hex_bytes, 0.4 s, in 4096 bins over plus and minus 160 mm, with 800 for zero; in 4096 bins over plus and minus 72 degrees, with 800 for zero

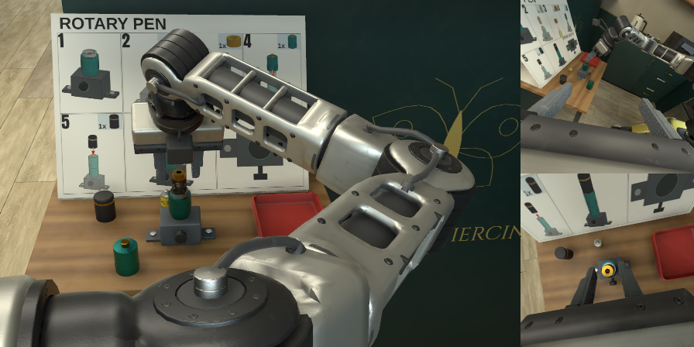R -96 410 663, -7 90 42, 98 0 17, 36. L -425 257 507, 92 34 17, 25 -19 -95, 110. Camera 533, 2 53 85, 100 -5 0

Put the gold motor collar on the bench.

800800800800800800FFF800800800800800800000
